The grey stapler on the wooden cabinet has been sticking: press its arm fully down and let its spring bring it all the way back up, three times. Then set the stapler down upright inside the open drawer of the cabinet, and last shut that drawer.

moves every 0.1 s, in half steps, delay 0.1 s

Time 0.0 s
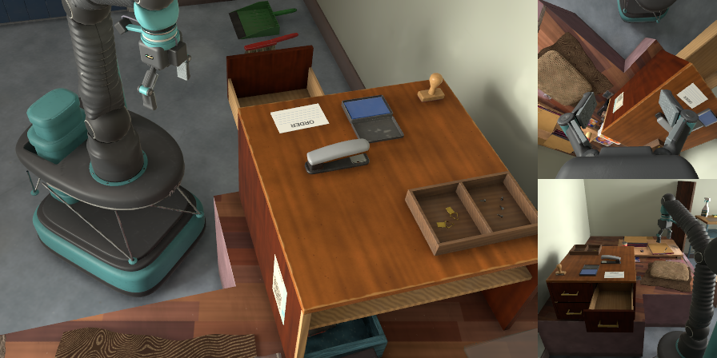C549 R456688471500600500551500586096e405678536

hold
R508502500501498498500
R520504501501494496500
R543510503502490494500
R567516506503484490500
R589522508502478486500
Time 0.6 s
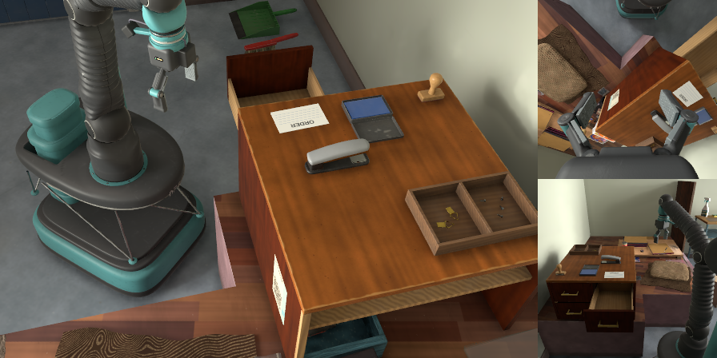C549 R465690471504600501544497590096e407679534

R602524507500474484460
R608526508500472484460
R609526509501472482460
R609526509501472482500
R609524509499472481460
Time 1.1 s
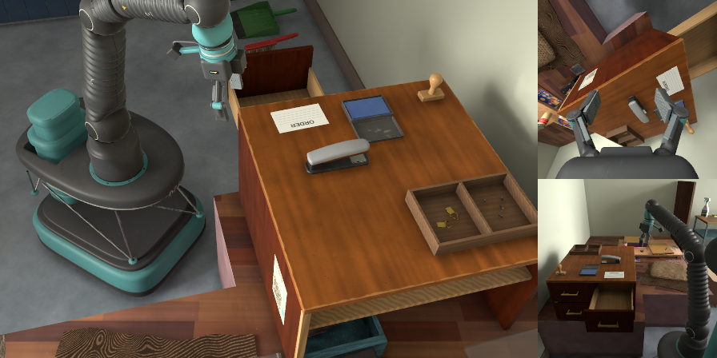C549 R493697474518598505520492598067e418682528

R609526509499472481460
R608524508498474479460
R610526507498474479471
R609526509497474481500
R610526507495474480500
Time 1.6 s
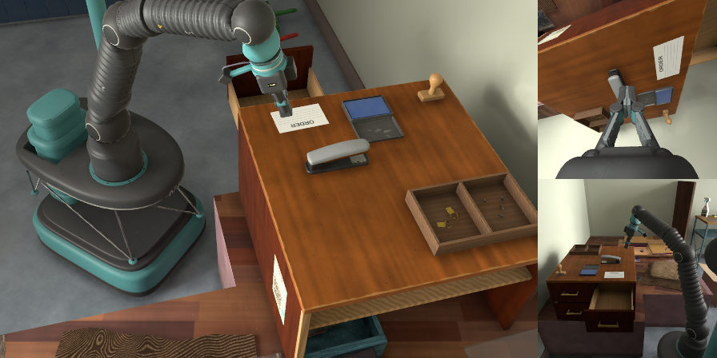C549 R522703476532594509494493600000e431687522

R609524509493474479500
R606526508495476480500
R600528506495480482500
R581522506495488488500
R559516506498494493500
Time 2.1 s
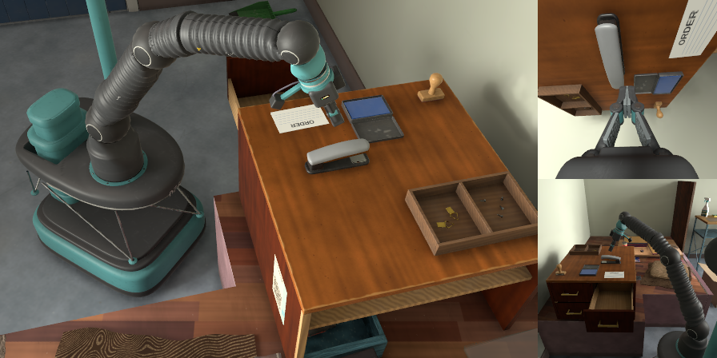C549 R548710478543590511475500597000e447696517

R535512501
R519506499501500498500
R508502500
hold
R500500500
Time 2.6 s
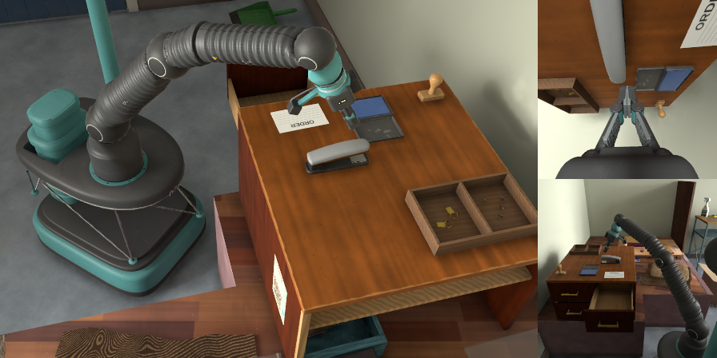C549 R553712478544589512474500597000e451699516

hold
hold
R503508497
R506520491500502500500
R509534490
R509538490500502500500
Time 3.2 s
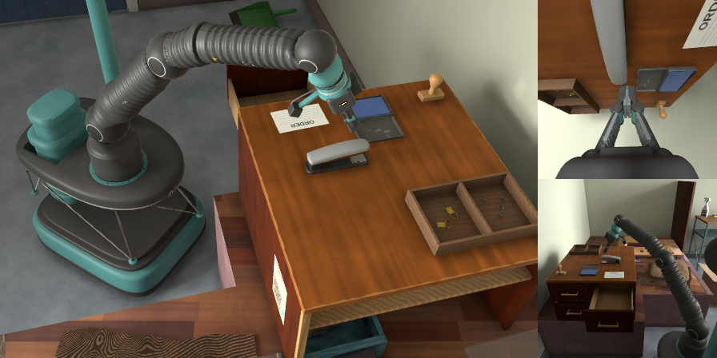C549 R554715477544589511475500597000e451699516

R508538494
R505536497
R504530501
R502526501
R500518500
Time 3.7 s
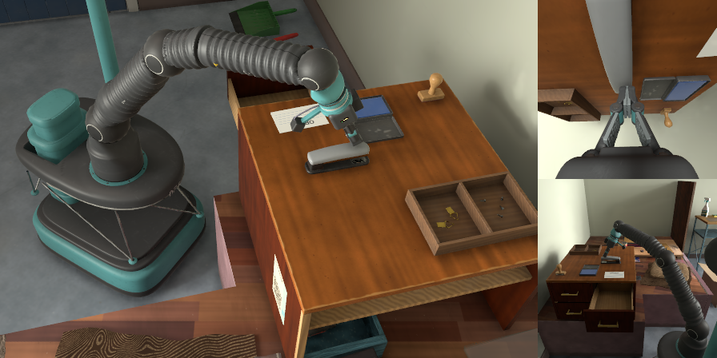C549 R556724476544589511476500597000e449698517

hold
hold
R498498499
R496482499
R496468499
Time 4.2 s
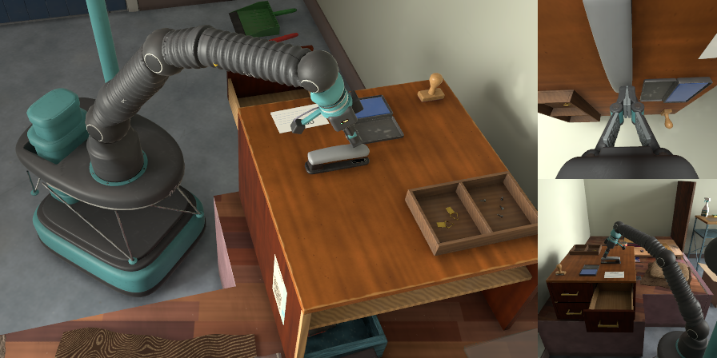C549 R555721476544589511476500597000e450698516

R496468499
R498478499
R498492499
R502514501
R504530501
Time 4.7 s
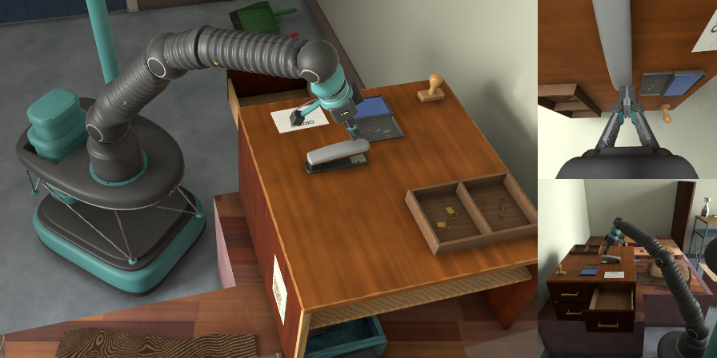C549 R555719476544589511476500597000e451699516

R504538501
R502538501
R500528500
R500514500
R498500499
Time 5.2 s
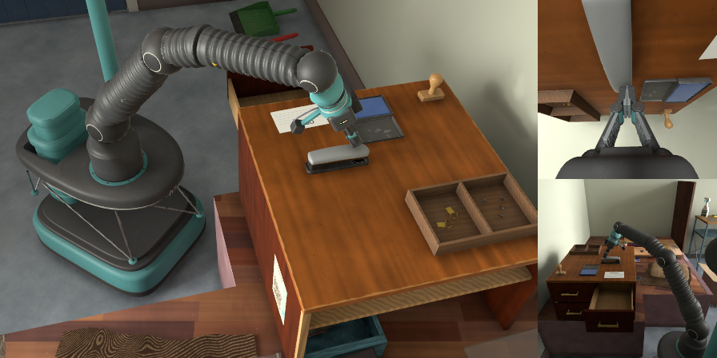C549 R556724476545589511476501597000e449697517

R496484499
R496468499
R496466499
R499478498
R499492498
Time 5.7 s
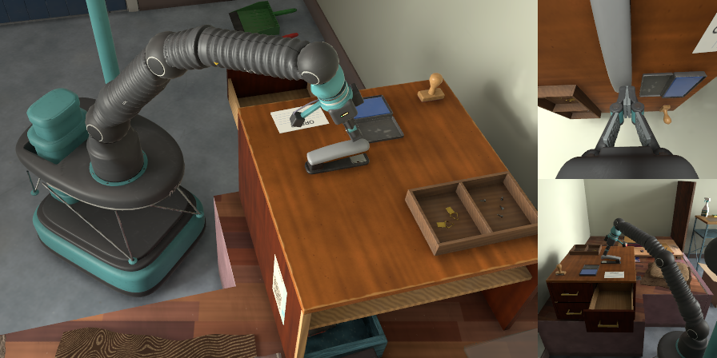C549 R555718476544589511476500597000e451700515

R502514501
R504530501
R504538501
R502536501
R500526500
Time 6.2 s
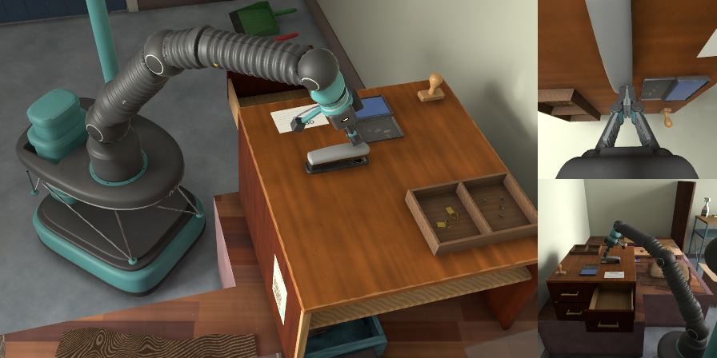C549 R556724476545589511476500597000e449698517

R500514500
R498500499
R496484499
R494468498
R494464498499500502540
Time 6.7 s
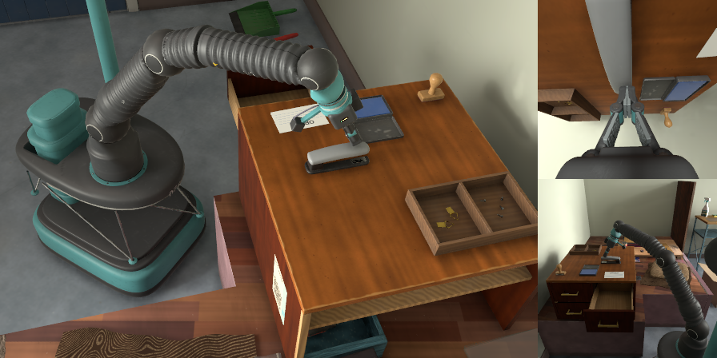C549 R555720476544589511476500597000e450699516

R483474495497500512540
R469486492496500522540
R463496490495500528540
R465500491493500525540
R472500495495500519540
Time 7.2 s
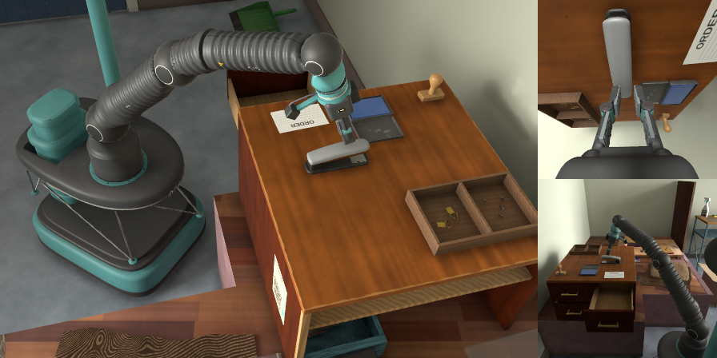C549 R548717474529596507476500597041e456704513

R483500495497500512527
hold
hold
hold
R499508502499500502500
R499518502499500504500
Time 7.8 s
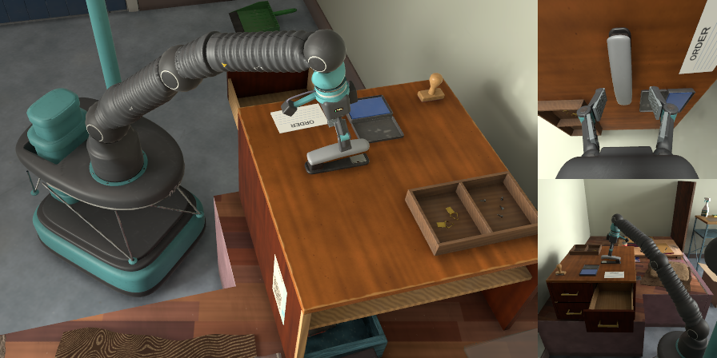C549 R546717474524597506476500597068e458705513

R500534500498500506500
R498546499498500506500
R500548500498500508500
R499542502498500508500
R500536500
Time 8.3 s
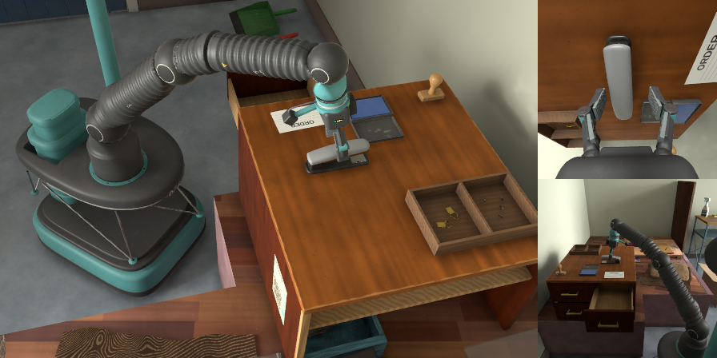C549 R546727474518598504476500597068e456703515

R498522499
R498510499
hold
hold
R500500500500500500460
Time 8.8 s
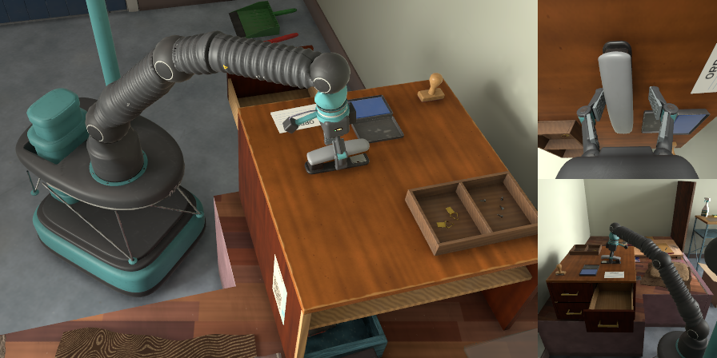C549 R546731474517598504476500597068e454702516

R500500500500500500460
R500500500500500500460
R500500500500500500460
R500500500500500500460
R500502500500500500465
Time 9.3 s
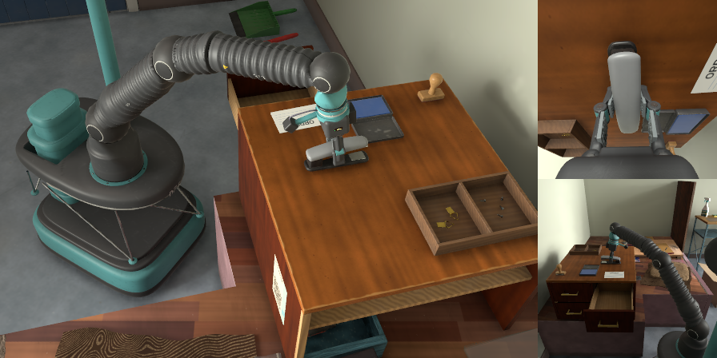C549 R546731474517598504476500597035e455702516

R500500500
R499490502
R498478506
R495460519
R489450532
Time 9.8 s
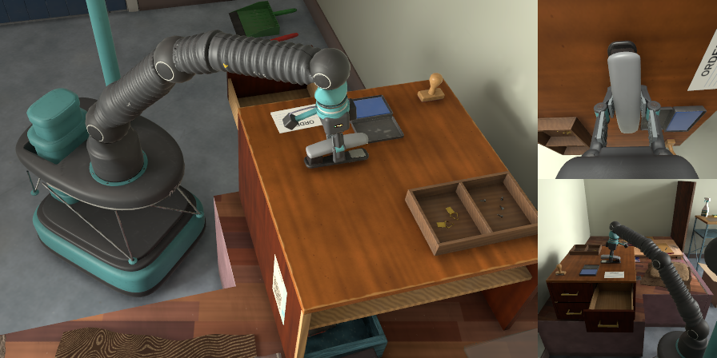C549 R545727476517598504476500597034e455702516

R486454538
R487466532
R492480523
R494490513
R496494505502500501500
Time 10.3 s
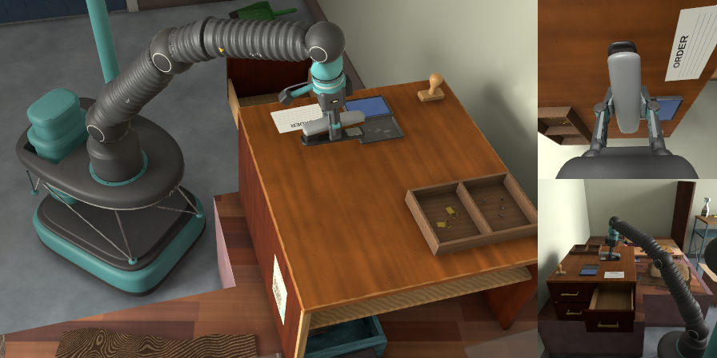C549 R543720483517598504476501597034e452699520

hold
hold
hold
R495500511
R491500527
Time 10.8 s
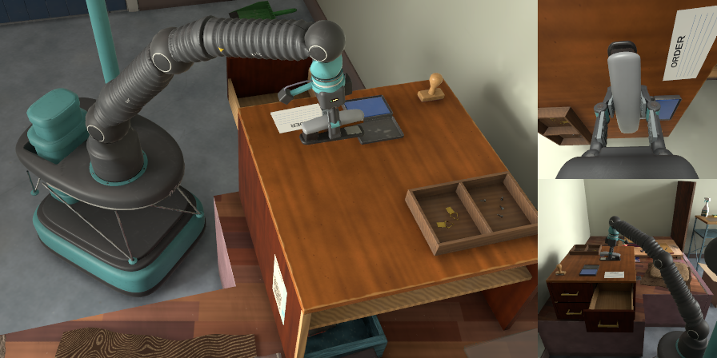C549 R542720484517598505476500597034e452698520

R483500554
R477500577502500501500
R468500595504500501500
R466502601
R465502605504498501500
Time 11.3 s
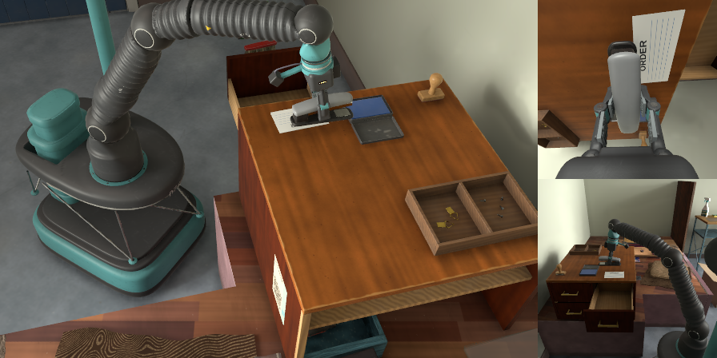C549 R536721504517598506476498597034e439688532

R465502605504498501500
R465502605506500502500
R467502605
R467506605504500501500
R466516603506498500500
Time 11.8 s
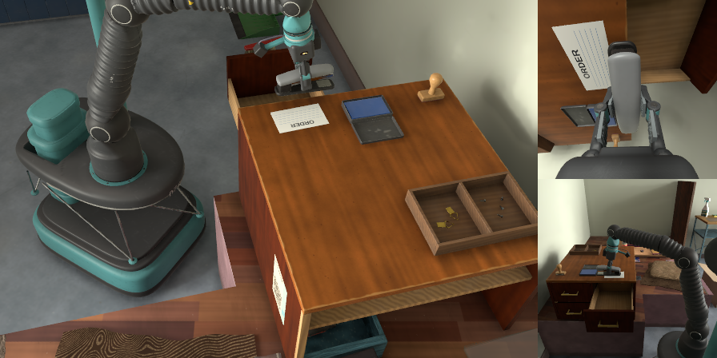C549 R527722532516598509476495597034e424681543

R468534597
R472552588506500502500
R479572571
R484588552
R490600530
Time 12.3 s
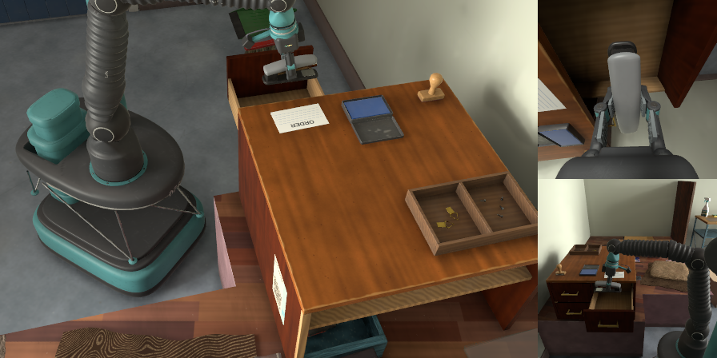C549 R520738553515598512475492597034e415679548

R494604515
R496606505
R499602502
R501584498
R501562498
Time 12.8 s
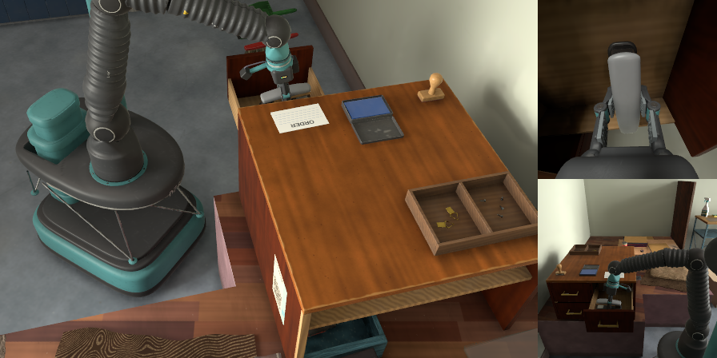C549 R520765555515598512475492596034e419680548

R498540499
R498528499
R500522500
R500518500
R500510500
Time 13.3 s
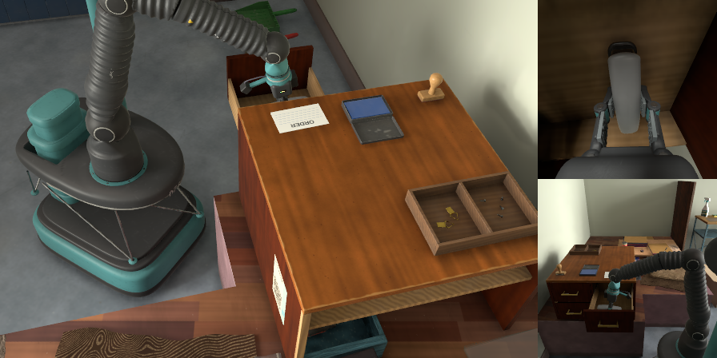C549 R520774555515598512475492596034e421681548

hold
hold
R498502499500500500534
hold
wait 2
R500502500
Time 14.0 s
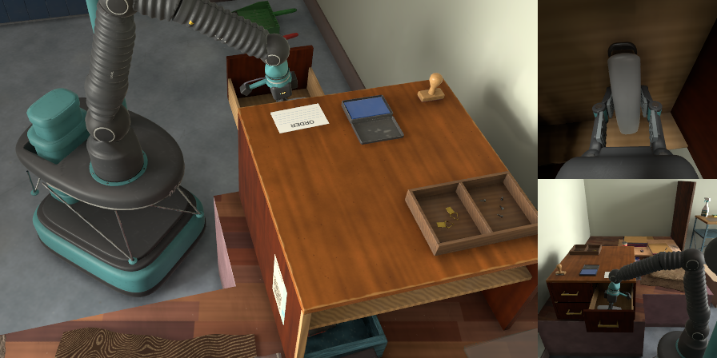C549 R520774555515598513475491596061e421681548

hold
hold
hold
R500492500
R500480500
R500456500
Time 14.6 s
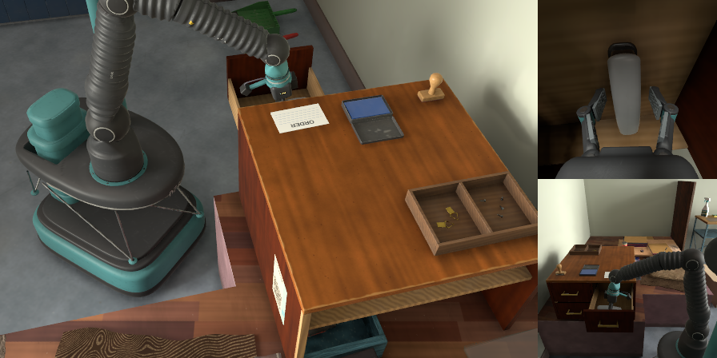C549 R520773555515598513475492596068e421680548

R499432502498500499500
R496410507495500503500
R494398513491500504500
R492394521486502505460
R490394530484502506460
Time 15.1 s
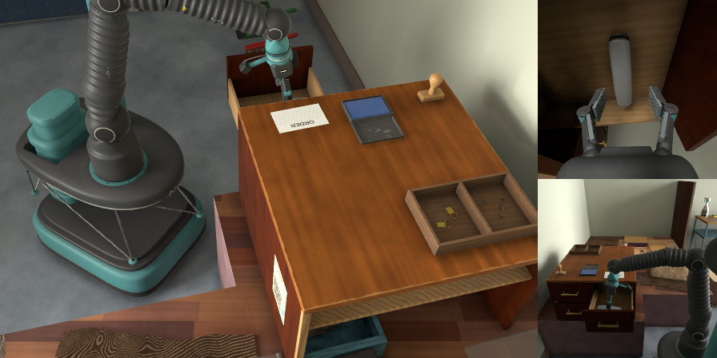C549 R519752557514599508475496597068e415679549

R485408548483502508460
R477430570483502508500
R472458590483502508460
R468480601486502507460
R468498601488502507470
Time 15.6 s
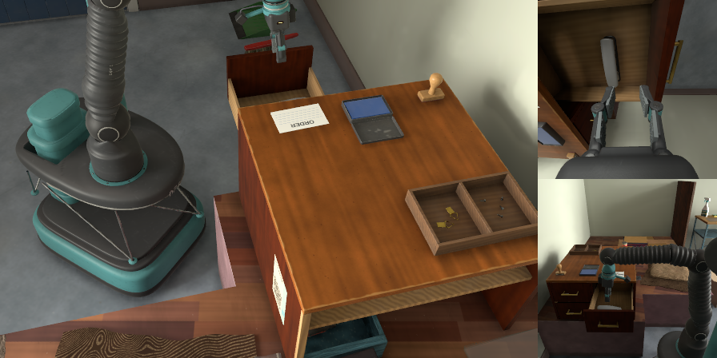C549 R512733577508599491477510597010e416679554

R469506597488502507500
R475526576488500505500
R484550543493500502500
R494560515
R501554498
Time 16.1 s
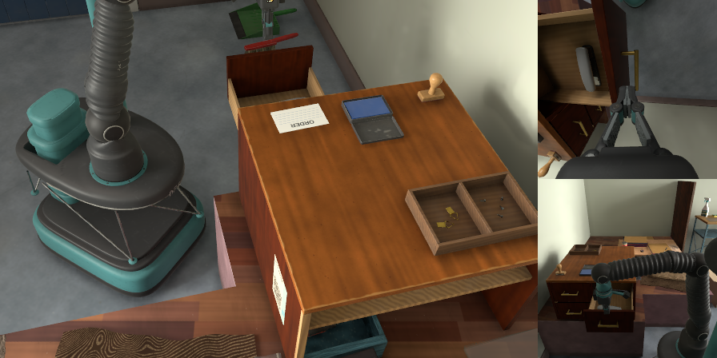C549 R507740593505598483478518596000e418680559

R502536494
R502522494
R501510496
hold
hold
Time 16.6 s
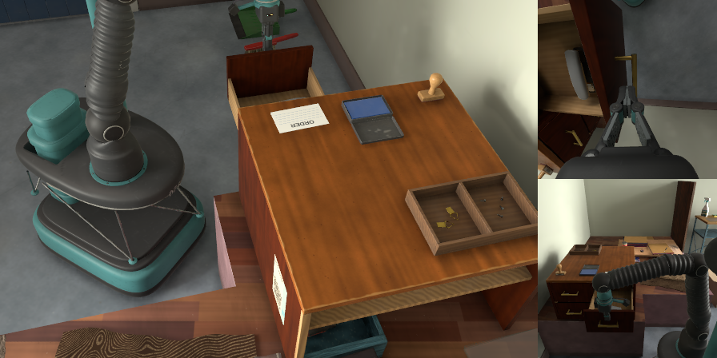C549 R507747592504598483478517596000e419681559

hold
R501500490
R503500480
R508500471498500499500
R510500461
R513500445494500498500
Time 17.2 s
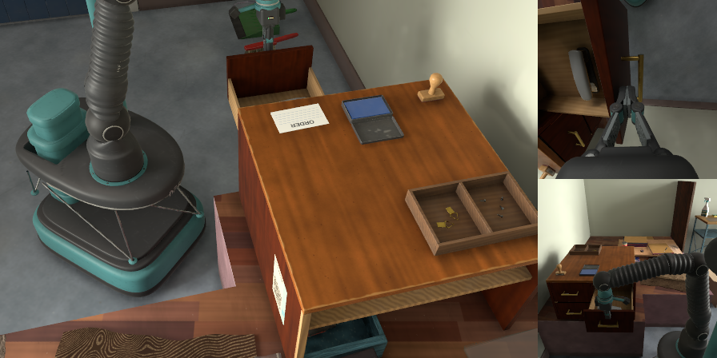C549 R508747588505598483478518596000e418680558

R517500428488500497500
R521500415485500496500
R524502405485500496500
R525502401482500497500
R525502401482502497500
